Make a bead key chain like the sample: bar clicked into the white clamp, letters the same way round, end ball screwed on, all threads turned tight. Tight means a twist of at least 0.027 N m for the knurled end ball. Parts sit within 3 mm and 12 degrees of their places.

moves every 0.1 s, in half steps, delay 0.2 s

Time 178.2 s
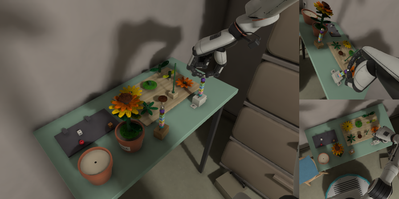C542 R553615414500600500404500529000t522551655i528580657m509563599r486559588l469558580e566502321

Rt502495500i500505500
Rt500495500i500505500
Rt495498500i504503500
Rt489502500i509499500
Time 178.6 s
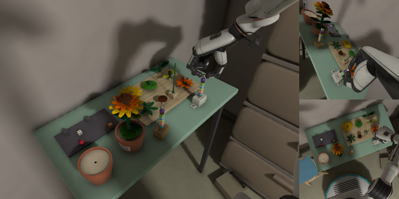C542 R553615414500600500404500529003t526549655i526583657m509563599r486559588l469558580e566502321

Rt487505500i512495500
Rt490506499i508493499
Rt497506499i502494499
Rt504507498i497493498
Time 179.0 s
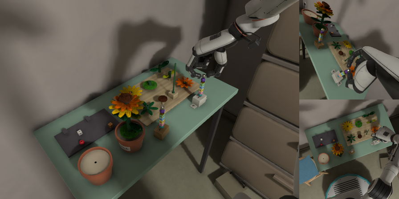C542 R553615414500600500404500529003t515549655i536583657m509563599r486559588l469558580e565502321

Rt507508498i495492497
Rt507505499i496494498
hold
Rt506504498i496496497
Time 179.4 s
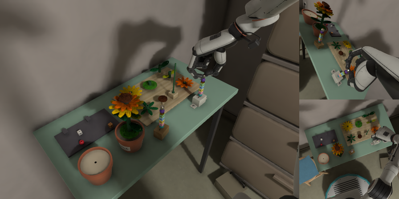C542 R553615414500600500404500529000t513556654i536576656m509563599r486559588l469558580e565502321

Rt507504498i495496497
Rt508503498i495496497
Rt509504497i496495496
Rt509505497i496495497
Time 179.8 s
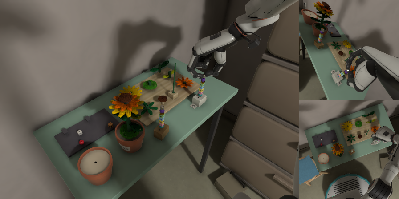C542 R553615414500600500404500529000t516554655i534578657m509563599r486559588l469558580e565502321

Rt508506497i496495497
Rt507507497
Rt503499500i499501500
Rt501496500i499504500
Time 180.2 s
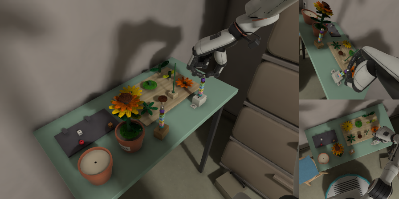C542 R553615414500600500404500529000t523551655i527580657m509563599r486559588l469558580e566502321

Rt501495500i500505500
Rt497497499i502503499
Rt491500500i507500500
Rt487504500i511497500
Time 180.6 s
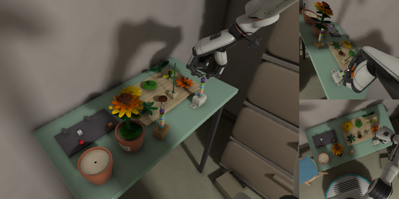C542 R553615414500600500404500529005t526547655i525584657m509563599r486559588l469558580e566502321

Rt489506500i511494500
Rt495506499i506494499
Rt501507499i499493499
Rt506508499i495492498
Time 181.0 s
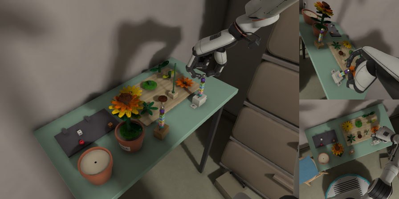C542 R553615414500600500404500529001t512550655i537582657m509563599r486559588l469558580e565502321

Rt506508498i494493497
Rt506504499i496496498
Rt506503498
Rt507503498i496496497
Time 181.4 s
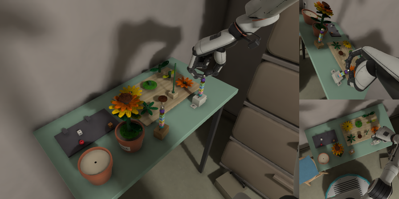C542 R553615414500600500404500529000t513556654i536576656m509563599r486559588l469558580e565502321

Rt508503498i495496497
Rt509504497
Rt509505497i496495497
Rt508506497i496495497
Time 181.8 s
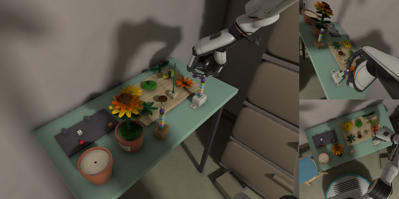C542 R553615414500600500404500529000t517553655i532578657m509563599r486559588l469558580e565502321

Rt507507497
hold
Rt502497499i499503499
Rt501495499i499506499
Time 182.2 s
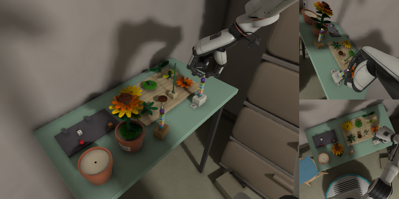C542 R553615414500600500404500529000t524551655i526580657m509563599r486559588l469558580e566502321

Rt499495500i500505500
Rt494498500i505502500
Rt489502500i510497500
Rt487506500i512494500
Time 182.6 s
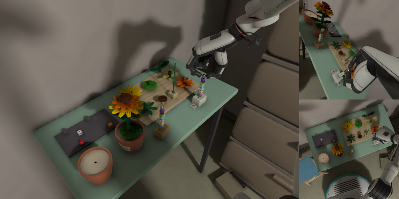C542 R553615414500600500404500529006t525547654i525585656m509563599r486559588l469558580e566502321

Rt492507500i508494500
Rt498507499i501494499
Rt504508499i496493498
Rt507508498i495492497
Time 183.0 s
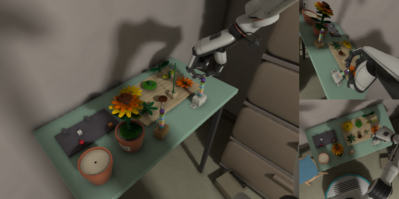C542 R553615414500600500404500529000t511551654i539580657m509563599r486559588l469558580e565502321

Rt506504499i496495498
Rt506503499
Rt507503498i496496497
Rt508503498i496496497
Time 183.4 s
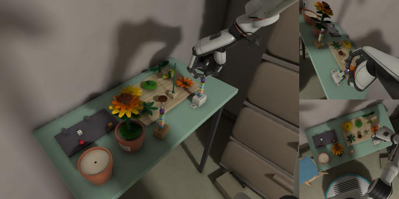C542 R553615414500600500404500529000t514556654i536576656m509563599r486559588l469558580e565502321

Rt508503498i495496497
Rt509504497i495496497
Rt509505497i496495497
Rt508506497
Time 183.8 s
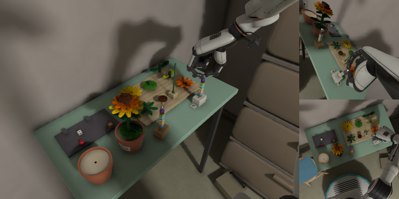C542 R553615414500600500404500529000t518553655i532579657m509563599r486559588l469558580e565502321

Ri499494497
R500500496t503499500i499502500
Rt502496500i499505500
Rt501495500i499505500
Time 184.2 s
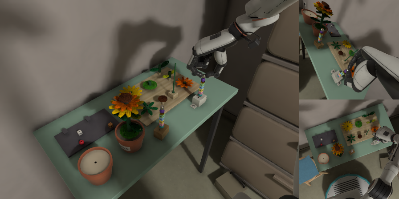C542 R553615415500600500404500529000t524551655i527580657m509563599r486559588l469558580e566502321

Rt496497500i502503500
Rt490500500i508499500
Rt487504500i512496500
Rt489506500i510494500
